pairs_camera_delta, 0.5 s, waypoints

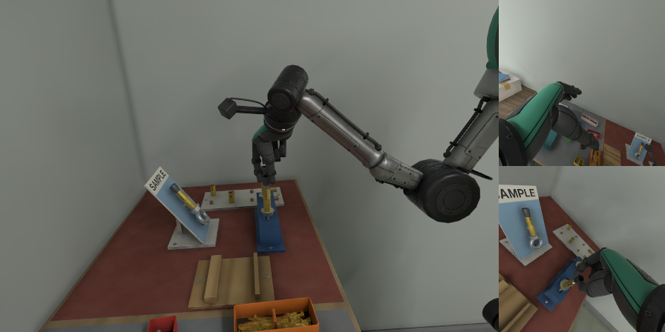R 36 24 661, 6 94 33, -25 -31 92, 0, tips 5 37 124, 26 55 126, 6 44 70, -10 42 62, -21 41 55. L 116 -217 79, -49 41 77, 79 -18 59, 96, tips 15 12 123, 21 -106 124, 4 -106 125, -13 -107 122, -28 -104 102. Base. Camera 398, -7 -94 -33

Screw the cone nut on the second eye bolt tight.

R: position x=+0 y=+0 z=+0 thumb thumb_x=+12 thumb_y=+6 thumb_z=-3 index index_x=-7 index_y=-5 index_z=-3 middle middle_x=+0 middle_y=+0 middle_z=+0 ring ring_x=+0 ring_y=+0 ring_z=+0 little little_x=+0 little_y=+0 little_z=+0 | L: position x=+0 y=+0 z=+0 | base forward=+0 left=+0 turn_left=+0.0
